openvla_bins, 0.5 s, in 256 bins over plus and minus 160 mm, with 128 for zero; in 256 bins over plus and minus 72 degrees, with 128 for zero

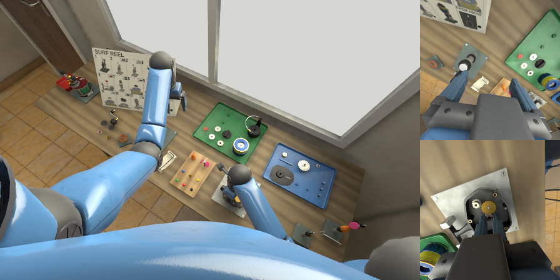R 97 224 849, 1 49 87, -64 67 -37, 16. L -160 -145 858, 0 49 87, 99 11 -6, 94. Base. Camera 896, 0 -49 -87

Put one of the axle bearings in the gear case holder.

128 128 129 128 129 131 1 128 128 128 128 128 128 255 128 128 128
